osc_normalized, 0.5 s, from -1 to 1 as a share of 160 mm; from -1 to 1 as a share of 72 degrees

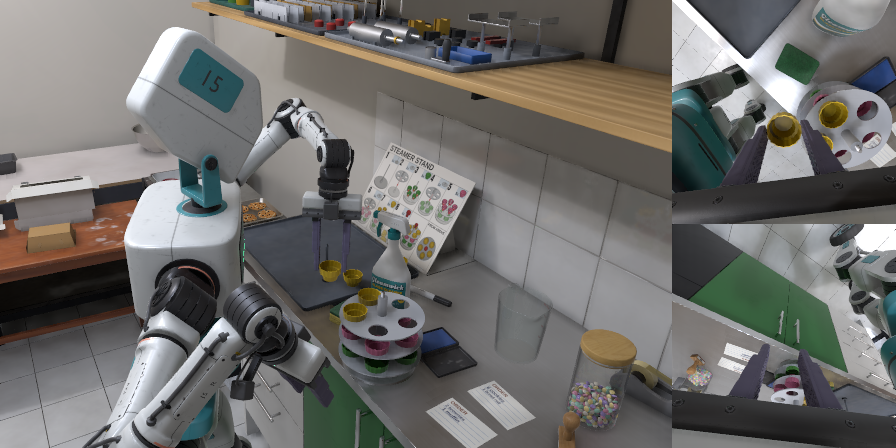R 263 -369 212, 34 37 -87, -73 68 0, 44. L 341 45 210, -4 -13 -99, 98 -22 -1, 51. Base. Camera 197 -1117 878, 12 89 -43, 99 -12 2

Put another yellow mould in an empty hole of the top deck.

[0.000, 0.000, 0.000, 0.000, 0.000, 0.000, 0.32, 0.335, -0.650, 0.052, 0.000, 0.000, 0.000, 0.29, 0.000, 0.000, 0.000]
